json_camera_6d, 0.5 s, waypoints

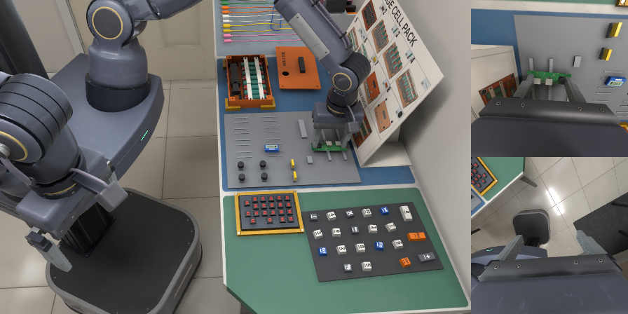R -213 102 560, -1 63 77, -40 71 -58, 110. L 242 -38 992, -1 63 77, -100 0 -1, 63. Base. Camera 777, 1 -63 -77
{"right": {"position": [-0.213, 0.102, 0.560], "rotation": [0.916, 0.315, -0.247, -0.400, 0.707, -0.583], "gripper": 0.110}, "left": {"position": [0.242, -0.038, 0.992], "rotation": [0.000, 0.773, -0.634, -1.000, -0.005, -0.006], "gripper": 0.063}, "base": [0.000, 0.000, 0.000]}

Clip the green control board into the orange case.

{"right": {"position": [-0.214, 0.102, 0.560], "rotation": [0.916, 0.314, -0.248, -0.400, 0.708, -0.583], "gripper": 0.110}, "left": {"position": [0.187, -0.109, 1.012], "rotation": [0.376, 0.718, -0.586, -0.927, 0.288, -0.241], "gripper": 0.053}, "base": [0.000, 0.000, 0.000]}
